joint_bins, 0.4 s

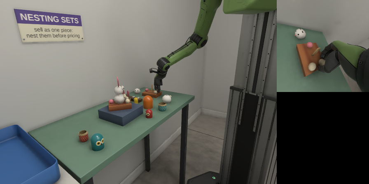R joints -25 36 92 -80 116, 218 -482 42, 0 2 -100, -25 -97 -1, 31, tips 14 23 125, 24 70 126, 6 70 125, -10 39 63. Torso joints 944. Base. Camera 732 515 376, -33 -90 -29, -93 36 -5

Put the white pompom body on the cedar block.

122 133 140 123 129 85 128 128 128 128 128 128 128 128 128 128 128 129 128 128 128 128
